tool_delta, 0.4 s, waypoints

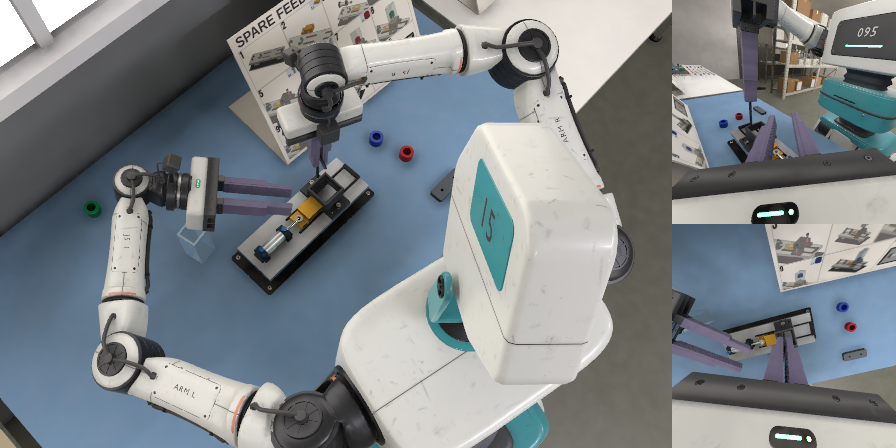R 11 1010 546, 0 100 0, 92 0 39, 4. L -47 1032 470, 98 17 1, 5 -25 -97, 30. Base. Camera 1197, 4 92 38, 100 -4 0

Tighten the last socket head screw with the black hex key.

R457518500500500465496 L500500500500500500500 B500500500
